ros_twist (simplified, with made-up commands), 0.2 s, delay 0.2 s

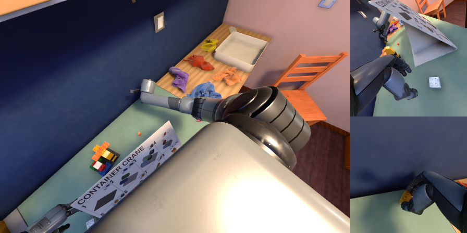R 687 -270 42, 11 15 -98, 87 -50 2, 27, tips 17 24 124, 25 68 125, 6 67 125, -13 41 57. L 304 323 94, 0 0 -100, -34 94 0, 50, tips 17 -14 124, 27 -80 125, 6 -80 125, -13 -40 66. Base. Camera 101 -44 737, 38 -34 -86, -66 -75 0

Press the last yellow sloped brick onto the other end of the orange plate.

right_twist: {linear: {x: -0.071, y: 0.076, z: 0.034}, angular: {x: -0.01, y: -0.01, z: 0.63}}
right_gripper: {position: 0.012}
right_thumb: {thumb_x: 0.000, thumb_y: 0.000, thumb_z: 0.000}
right_index: {index_x: 0.000, index_y: 0.000, index_z: 0.000}
right_middle: {middle_x: 0.000, middle_y: 0.000, middle_z: 0.000}
right_ring: {ring_x: 0.000, ring_y: 0.000, ring_z: 0.000}
left_twist: {linear: {x: 0.000, y: 0.000, z: 0.000}, angular: {x: 0.00, y: 0.00, z: 0.00}}
left_gripper: {position: 0.050}
left_thumb: {thumb_x: 0.000, thumb_y: 0.000, thumb_z: 0.000}
left_index: {index_x: 0.000, index_y: 0.000, index_z: 0.000}
left_middle: {middle_x: 0.000, middle_y: 0.000, middle_z: 0.000}
left_ring: {ring_x: 0.000, ring_y: 0.000, ring_z: 0.000}
cmd_vel: {linear: {x: 0.000, y: 0.000}, angular: {z: 0.00}}
